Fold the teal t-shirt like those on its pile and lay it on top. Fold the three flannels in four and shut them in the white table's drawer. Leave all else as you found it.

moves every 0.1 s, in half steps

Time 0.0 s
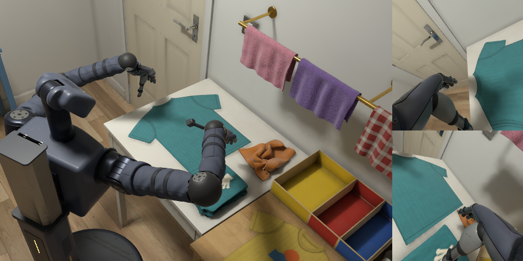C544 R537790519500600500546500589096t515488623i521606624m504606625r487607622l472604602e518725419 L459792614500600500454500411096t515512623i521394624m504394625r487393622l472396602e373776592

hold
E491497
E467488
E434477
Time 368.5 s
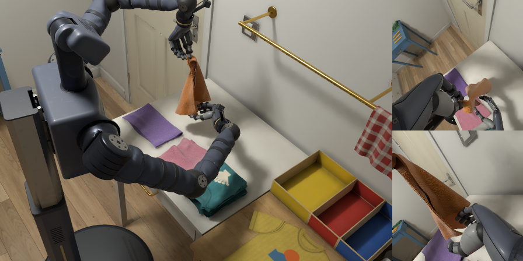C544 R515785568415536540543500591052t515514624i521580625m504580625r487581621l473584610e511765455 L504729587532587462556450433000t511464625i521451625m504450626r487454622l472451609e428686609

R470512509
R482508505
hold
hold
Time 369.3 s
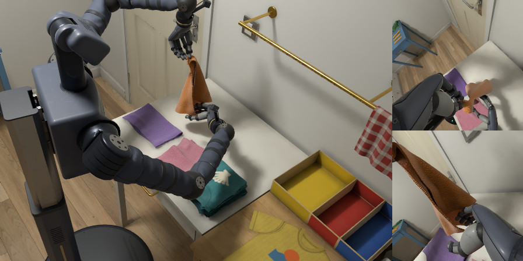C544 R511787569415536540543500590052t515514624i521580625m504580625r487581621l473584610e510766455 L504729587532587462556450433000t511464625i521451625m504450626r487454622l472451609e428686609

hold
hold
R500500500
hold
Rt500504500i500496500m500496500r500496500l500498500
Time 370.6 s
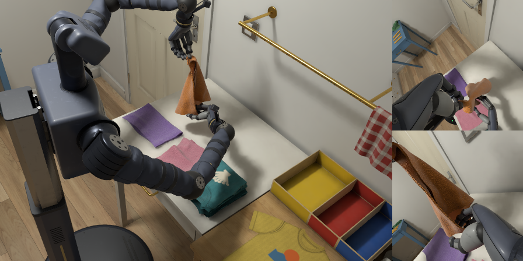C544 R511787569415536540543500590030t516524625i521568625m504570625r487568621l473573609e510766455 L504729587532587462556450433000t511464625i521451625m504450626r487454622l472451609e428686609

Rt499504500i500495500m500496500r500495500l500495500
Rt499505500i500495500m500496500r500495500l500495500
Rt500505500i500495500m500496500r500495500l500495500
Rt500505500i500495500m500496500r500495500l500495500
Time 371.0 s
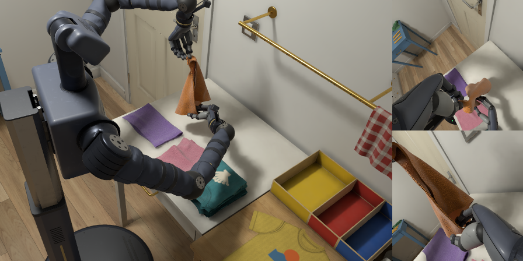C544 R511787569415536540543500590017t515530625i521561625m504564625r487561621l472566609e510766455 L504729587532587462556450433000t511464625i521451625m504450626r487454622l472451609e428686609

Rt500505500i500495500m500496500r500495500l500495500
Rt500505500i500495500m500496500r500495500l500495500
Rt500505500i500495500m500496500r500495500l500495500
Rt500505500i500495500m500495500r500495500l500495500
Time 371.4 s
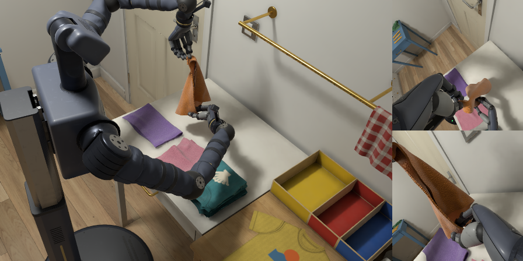C544 R511787569415536540543500590006t515536625i521555626m504559625r487555622l472560609e510766455 L504729587532587462556450433000t511464625i521451625m504450626r487454622l472451609e428686609

Rt500505500i500494500m500495500r500495500l500495500
Rt500506500i500494499m500495500r500495500l500495500
Rt500507499i500493498m500495500r500495500l500495500
Rt500509499m500495500r500496500l501495500
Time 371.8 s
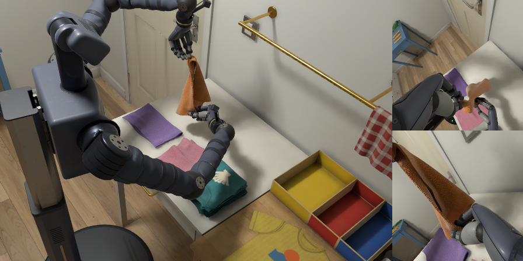C544 R511787569415536540543500590000t515538626i522553626m504552625r487549622l472553609e510766455 L504729587532587462556450433000t511464625i521451625m504450626r487454622l472451609e428686609

Rt500504499i499496499m500495500l501495500
Rm500494500
Rt501514495i499491497m500497498
Rt502524492i499487496m500496497
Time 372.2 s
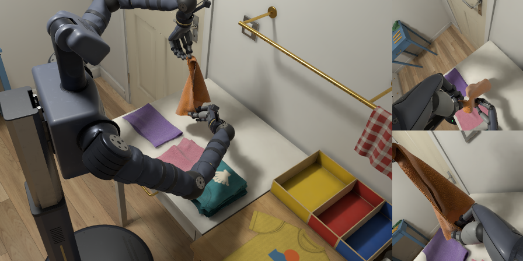C544 R511787569415536540543500590000t515537626i522551626m504550626r487547622l473549609e510766455 L504729587532587462556450433000t511464625i521451625m504450626r487454622l472451609e428686609

Rt503531488i498484494m501494496
hold
hold
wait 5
R501500498499500497500
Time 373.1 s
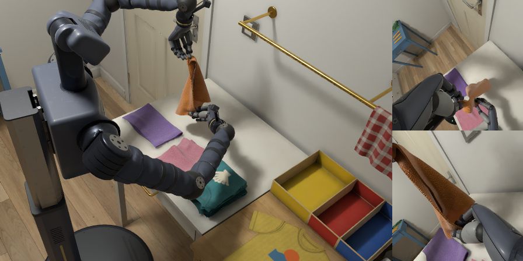C544 R511787569415536540543500590000t515540626i520553626m504550626r487547622l473549609e510766455 L504729587532587462556450433000t511464625i521451625m504450626r487454622l472451609e428686609

R510494490498504489500 L498502503498500496500
R521490480496508478500 L495506507496500495500
R526486476495510475500 L493508510495500497500
R526484476495508475500 L493508510495500497500
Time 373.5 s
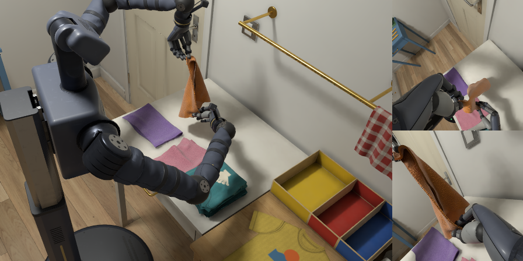C544 R516785565424549543547495588000t515540626i520553626m504550626r487547622l473549609e513764449 L503730588534585459554447435000t511464625i521451625m504450626r487454622l472451609e425687610

R525484478496508473500 L496510509495500497500
R524486480496510473500 L496512509495498497500
R522484479495510472500e528466463 L495514511495498497500
R521482480494510474500 L496514509495500494500
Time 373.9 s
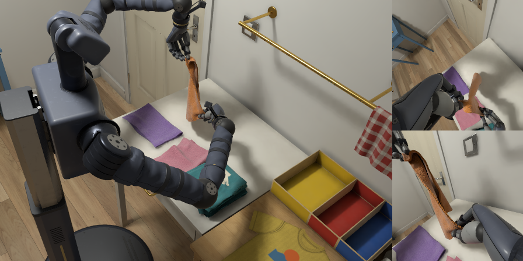C544 R522783560440565546552488585000t515540626i520553626m504550626r487547622l473549609e519759441 L503733590537582457553443437000t511464625i521451625m504450626r487454622l472451609e422690612

R520480482495510475500 L497516508495500494500
R518482484496508473500 L497516508495500497500
R520482485495508472500 L497516508495500497500
R520482485494508474500 L497518508495500497500
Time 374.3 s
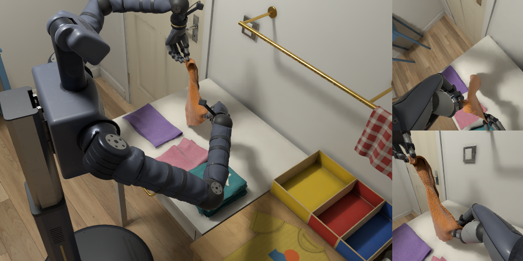C544 R527779557457577547554481582000t515540626i520553626m504550626r487547622l473549609e523752435 L502736592539579453551439439000t511464625i521451625m504450626r487454622l472451609e419693613

R517480485490508479500 L497518508496500495500
R515480489485508483500 L497518508498500496500
R518478491482506483500 L498520506497500498500
R518478491481506482500 L500524507497500498500
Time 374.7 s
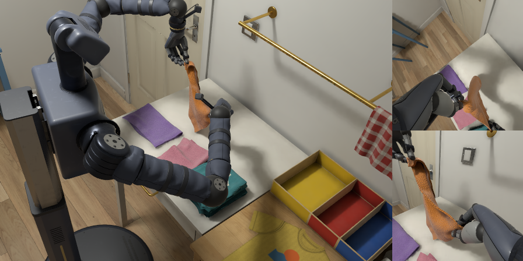C544 R531775554471587540556482581000t515540626i520553626m504550626r487547622l473549609e526747435 L502741593541577451549436441000t511464625i521451625m504450626r487454622l472451609e417695615

R518476491481506482500 L500526507495500497500
R516474491482506483500 L498526506
R516474491482506483500 L498528506497500498500
R516474491482506483500 L500528507496500495500e491510503
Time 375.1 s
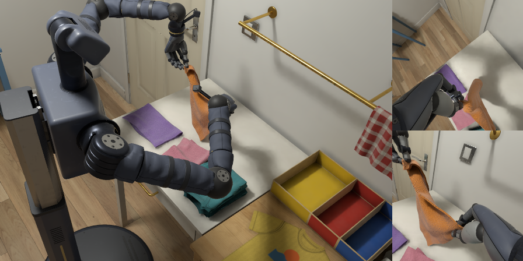C544 R536770552484595529558485580000t515540626i520553626m504551626r487547622l473549609e528741438 L502747595543575449548434443000t511464625i521451625m504450626r487454622l472451609e415699616

R515472493482506483500 L500530507e491510503
R513470495481506482500 L498532506497500498500e491512503
R512470496482506480500 L499534504497500498500e493512503
R512470496482506483500 L501534506495500497500
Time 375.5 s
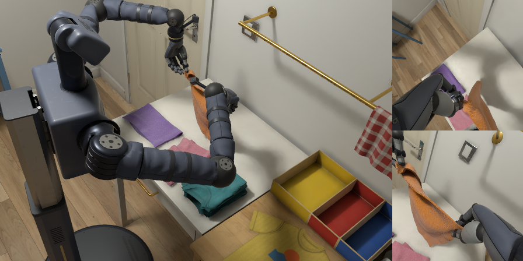C544 R539764550499599516560488579000t515540626i520553626m504551626r487547622l473549609e530733442 L502754596544572447546431444000t511464625i521451625m504450626r487454622l472451609e413701616

R512468496482506483500e507454524 L501534506
R512470496482506483500e506456523 L501532506498500496500
R507482497488504489500 L501520503
R501494498
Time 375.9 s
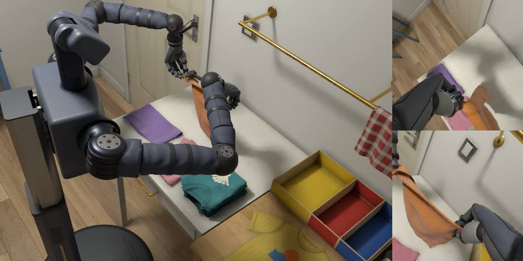C544 R541759549508599506561490578000t515540626i520553626m504551626r487547622l473549609e531726447 L502759597546571446545429445000t511464625i521451625m504450626r487454622l472451609e412704617

hold
hold
L498500499
hold
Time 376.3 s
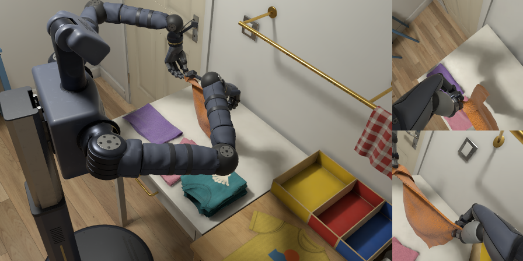C544 R542759549508600506561490578000t515540626i520553626m504551626r487547622l473549609e531726447 L502759596546571446545429445000t511464625i521451625m504450626r487454622l472451609e412704617

hold
R500500500
hold
hold
